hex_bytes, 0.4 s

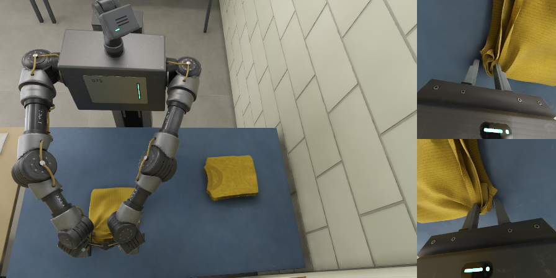R -287 1258 153, 4 98 18, 7 18 -98, 33. L -122 1257 165, -6 98 17, -7 -18 98, 33. Base. Camera 2075, 13 88 45, 99 -15 0

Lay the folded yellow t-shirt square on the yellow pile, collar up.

7FF7B480987C7FC808CE880583D80C7608117F6CA6800800800
